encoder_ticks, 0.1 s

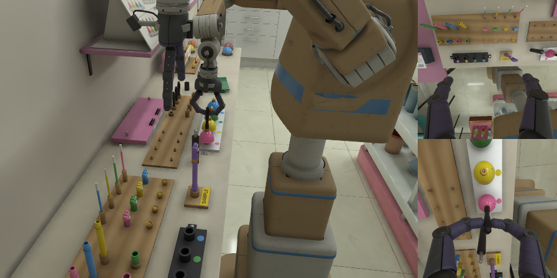R joints 91 27 -113 115 -68 -9 3, 314 -207 128, 0 0 -100, -99 13 0, 8, tips 0 -13 129, 0 12 130. L joints 135 30 -106 110 -83 38 -103, 342 226 409, 0 0 -100, 0 -100 0, 126, tips 0 75 146, 0 -74 147. Torso joints 625. Base. Camera 216 854 677, 7 -85 -52, -99 -10 3
3080,2359,757,3354,1271,1944,2083,8,0,-13,129,0,12,130,3583,2385,837,3305,1099,2483,881,126,0,75,146,0,-74,147,625,0,0,2048

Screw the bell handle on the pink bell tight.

3072,2363,771,3355,1259,1941,2389,0,0,-5,125,0,0,123,3584,2384,837,3304,1098,2484,880,126,0,75,146,0,-74,147,625,0,0,2048
